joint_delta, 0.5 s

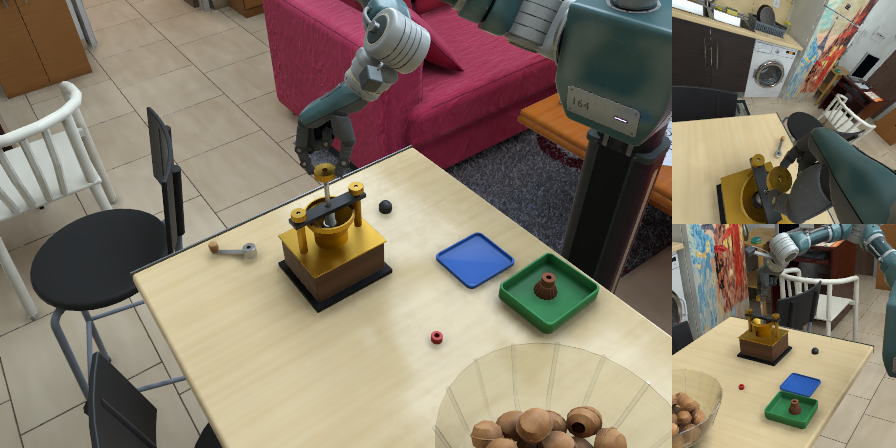R joints 123 46 -112 111 72 -90 118, 567 -183 232, 19 14 -97, 60 -80 1, 17, tips 15 25 124, 15 69 125, 7 45 63, -10 43 56, -22 41 51. Torso joints 679. Camera 1013 424 796, -45 -59 -67, -76 65 -7

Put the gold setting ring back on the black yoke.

R487502496505486507509485t501512497i502488497m500500501r500500500l500500500
